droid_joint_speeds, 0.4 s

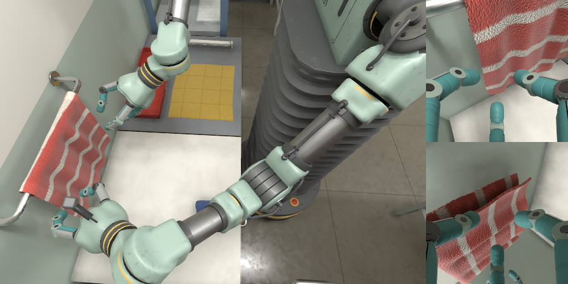R joints 93 -9 -120 75 -161 56 133, 649 186 1065, 75 34 -57, -65 54 -53, 47, tips 0 -31 147, 27 16 147, -27 16 147. L joints 36 22 28 76 83 -98 91, 661 423 1064, 79 -42 -46, -26 -89 36, 45, tips 0 31 147, 27 -15 146, -26 -15 147. Torso joints 500. Base. Camera 371 530 1556, 1 -48 -88, -100 -1 -1

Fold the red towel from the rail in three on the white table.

[-0.09, -0.03, 0.06, -0.42, 0.26, -0.30, -0.26, 0.67, 0.000, 0.000, 0.000, 0.000, 0.000, 0.000, 0.000, 0.000, 0.000, 0.29, 0.00, -0.08, -0.50, -0.18, 0.23, -0.29, 0.68, 0.000, 0.000, 0.000, 0.000, 0.000, 0.000, 0.000, 0.000, 0.000, 0.000, 0.000, 0.000, 0.000]
